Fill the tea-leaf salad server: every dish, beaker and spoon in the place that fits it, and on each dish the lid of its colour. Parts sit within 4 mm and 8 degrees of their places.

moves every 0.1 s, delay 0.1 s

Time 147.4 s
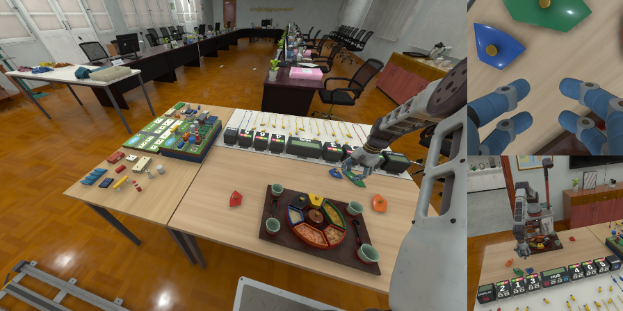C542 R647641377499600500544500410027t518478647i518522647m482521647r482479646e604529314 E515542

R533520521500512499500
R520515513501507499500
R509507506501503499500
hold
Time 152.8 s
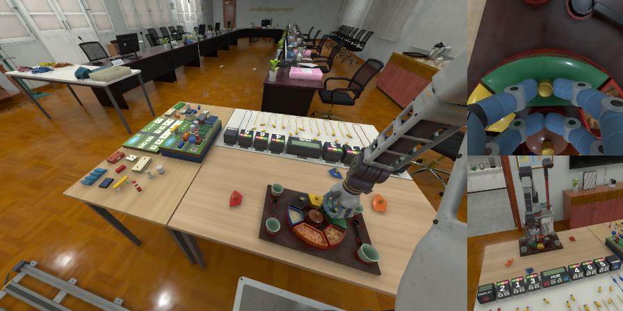C542 R599646330500600500516500401011t518487646i518514646m482506643r482492644e583496299 E515542

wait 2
R500501500t500503499i500495499m500499500r500501500
Rt500499500i500499500m500499500r500501500
Ri500501500m500501500r500499500
hold
Rt500499500i500501500m500502500r500498500
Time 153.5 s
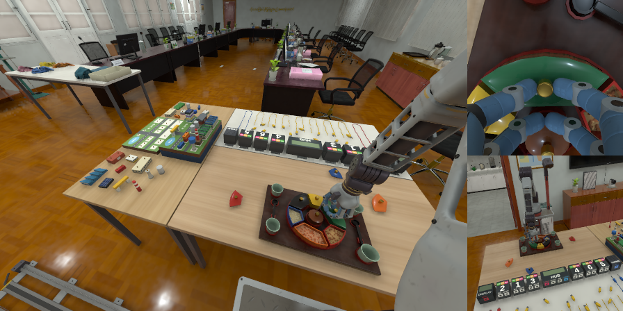C542 R599647330500600500516500401014t518485646i518516646m482507643r482491644e583496300 E515542

R500499500i500501500m500502500r500498500
R500495500t500495500i500505500m500506501r500494501
R500489500t500494500i500506500m500510502r500491502
R502483502i500505500m500510502r500491502
R504482506m500508502r500493502
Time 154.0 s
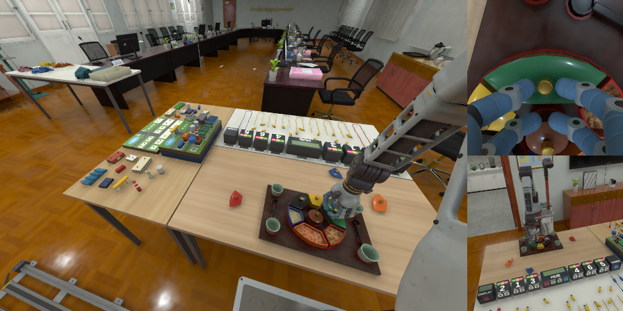C542 R599644330500600500516500401022t518481646i518519646m482512644r482487645e582495298 E515542

R510489517500501500500m500505501r500495501
R516496528m500503501
R523500540499502500500
R527500548500503500500
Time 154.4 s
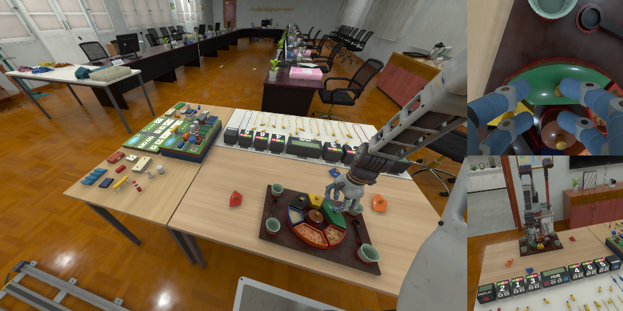C542 R603639337500600500515500401027t518479646i518522646m482520646r482479646e582494297 E515542

R530501552500503500500m500501500
R531500552500503500500
R531501553500503500500
R530501553501503499500
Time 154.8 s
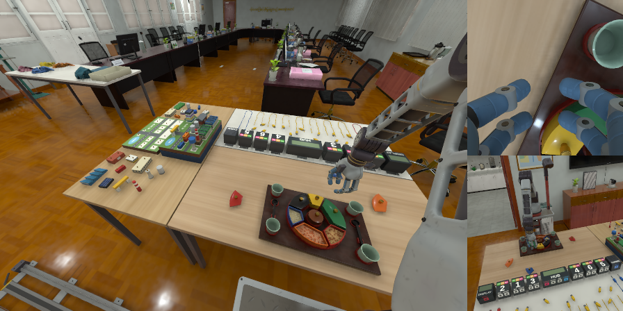C542 R616639358499600499511499401027t518479646i518522647m482521646r482479646e587504306 E515542

R530504553501503499500
R530507552501503500500
R528516548501503500500
R524521542501502499500
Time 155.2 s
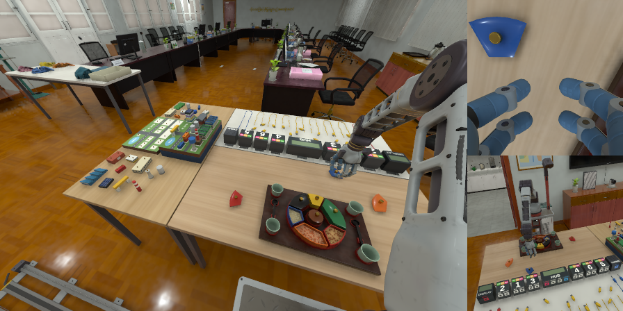C542 R631641384499600499506499400027t518479646i518522646m482521646r482479646e595527318 E515542

R517520531501502499500
R511513519
R505506508
hold
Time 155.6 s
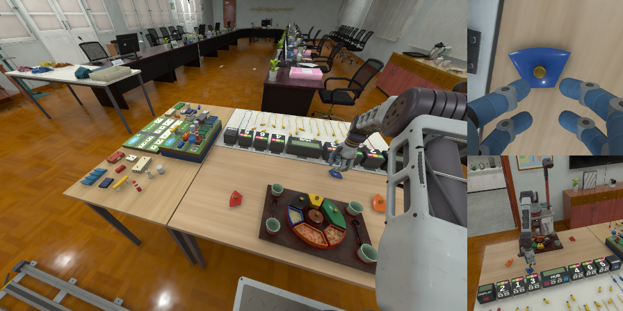C542 R637649395500600500503500400027t518479646i518522646m482521646r482479646e597540323 E515542

hold
R500500501
hold
R500501500
R501507500
